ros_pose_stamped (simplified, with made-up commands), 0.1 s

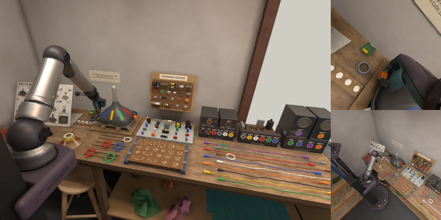R 690 136 90, 0 0 -100, 98 17 0, 10, tips 15 30 124, 16 64 125, 7 45 63, -10 42 56, -22 42 51. Base. Camera -330 -552 708, 87 16 -46, 20 -98 3
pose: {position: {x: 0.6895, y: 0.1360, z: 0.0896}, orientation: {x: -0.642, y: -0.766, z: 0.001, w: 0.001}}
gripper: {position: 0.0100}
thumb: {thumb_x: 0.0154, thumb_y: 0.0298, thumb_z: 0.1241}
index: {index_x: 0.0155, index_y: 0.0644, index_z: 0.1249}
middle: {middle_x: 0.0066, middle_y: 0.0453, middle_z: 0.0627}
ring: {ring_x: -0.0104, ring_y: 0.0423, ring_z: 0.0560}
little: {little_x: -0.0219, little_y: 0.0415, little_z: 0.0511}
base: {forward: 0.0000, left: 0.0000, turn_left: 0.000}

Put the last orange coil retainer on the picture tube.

pose: {position: {x: 0.6894, y: 0.1361, z: 0.0872}, orientation: {x: -0.642, y: -0.766, z: 0.000, w: 0.000}}
gripper: {position: 0.0000}
thumb: {thumb_x: 0.0159, thumb_y: 0.0420, thumb_z: 0.1204}
index: {index_x: 0.0172, index_y: 0.0525, index_z: 0.1215}
middle: {middle_x: 0.0066, middle_y: 0.0453, middle_z: 0.0626}
ring: {ring_x: -0.0102, ring_y: 0.0422, ring_z: 0.0560}
little: {little_x: -0.0212, little_y: 0.0407, little_z: 0.0518}
base: {forward: 0.0001, left: 0.0000, turn_left: 0.000}
